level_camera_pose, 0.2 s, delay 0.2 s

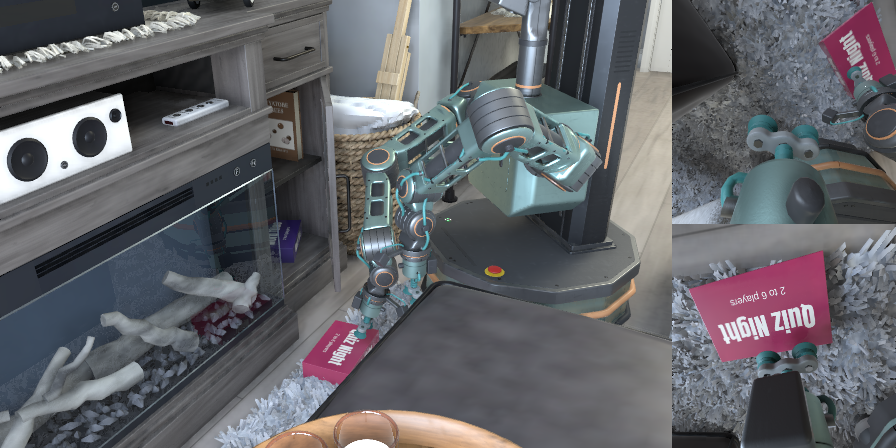R 29 994 1392, -28 96 7, 40 5 92, 40. L 140 795 1234, -1 100 0, -22 0 97, 40. Camera 1095, -2 44 90, 100 4 0
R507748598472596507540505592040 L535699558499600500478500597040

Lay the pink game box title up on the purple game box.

R505758601477597512544500590000
